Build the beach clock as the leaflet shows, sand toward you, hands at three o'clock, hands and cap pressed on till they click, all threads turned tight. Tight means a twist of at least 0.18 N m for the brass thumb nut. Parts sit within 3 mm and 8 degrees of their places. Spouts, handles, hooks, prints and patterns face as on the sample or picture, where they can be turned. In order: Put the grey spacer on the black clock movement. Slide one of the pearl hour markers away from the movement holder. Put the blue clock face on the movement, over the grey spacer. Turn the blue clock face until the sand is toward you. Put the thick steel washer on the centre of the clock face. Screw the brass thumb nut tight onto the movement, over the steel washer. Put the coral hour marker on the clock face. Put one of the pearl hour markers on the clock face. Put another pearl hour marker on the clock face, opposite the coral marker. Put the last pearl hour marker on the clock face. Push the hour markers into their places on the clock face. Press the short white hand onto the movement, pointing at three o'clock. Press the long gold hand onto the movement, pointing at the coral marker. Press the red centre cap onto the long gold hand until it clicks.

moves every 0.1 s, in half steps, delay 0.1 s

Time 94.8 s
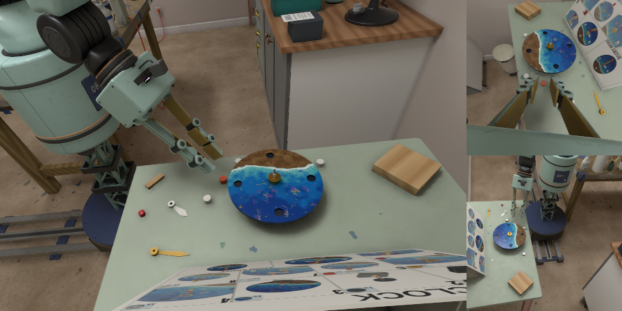C546 R472609355557580480466500406033e430424366

R505510497
R510520497
R513528495
R516534493
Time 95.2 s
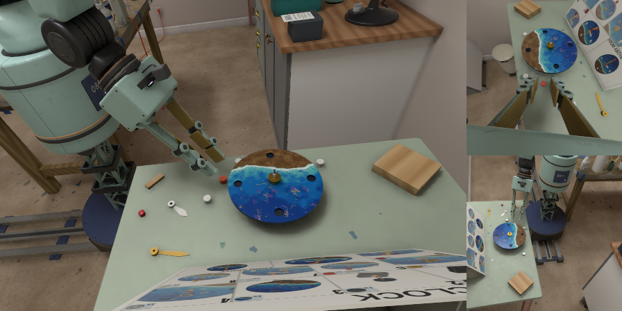C546 R473611354557580480466500406033e431426365

R516534493
R514528496
R511522496500500500500
R508514498
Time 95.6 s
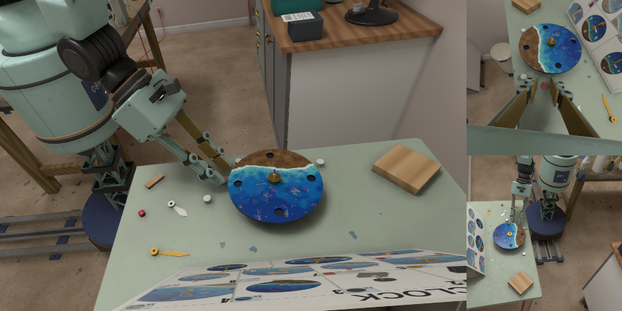C546 R477618353556580480466500406033e436432363

R504510500
hold
hold
hold
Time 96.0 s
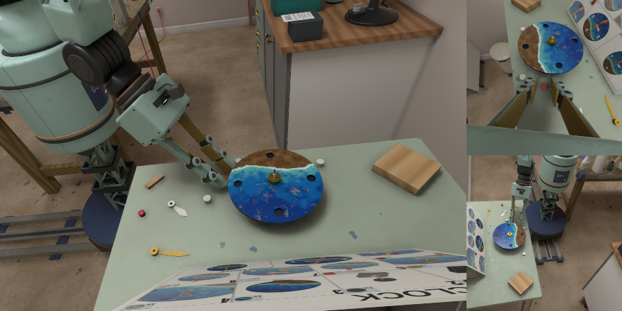C546 R478620353556580480466500406033e438435362

R500498500500500500480
hold
R500500500
hold
hold
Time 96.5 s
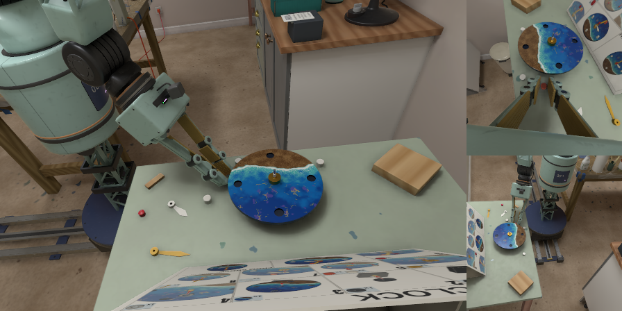C546 R478620353556580480466500406017e438435362

hold
hold
R500500500500500500496
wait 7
R499500498
hold
hold
hold
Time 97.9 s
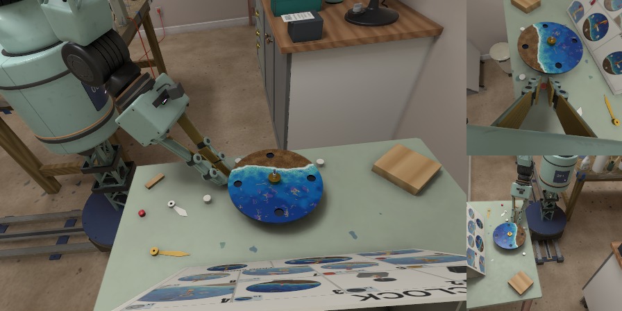C546 R478620352556580480466500406016e437435362

R497496502
R493488504
R489478504
R484468505
R484456500502498499500
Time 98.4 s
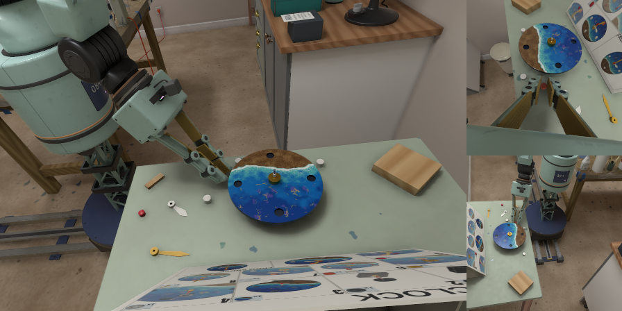C546 R476618353556580480466500406016e436432363

R488448495503496498500
R503448482506494494500
R523452468507490491500
R546460447508486490500
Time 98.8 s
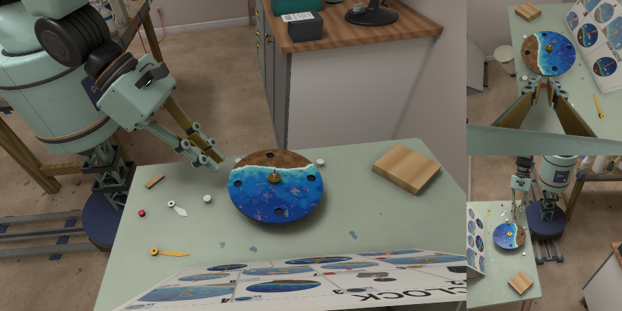C546 R475608352558579482468502405016e427423365

R562468435506482490500
R573478427502478492500
R576488425500476496500
R579498425496474500500
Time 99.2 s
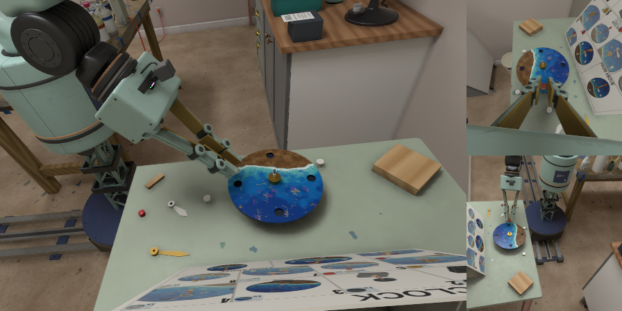C546 R484601342563577491478507403016e420420362

R576508429492476502500
R566516440490478503500
R556520450489484504500
R538520466491488505500
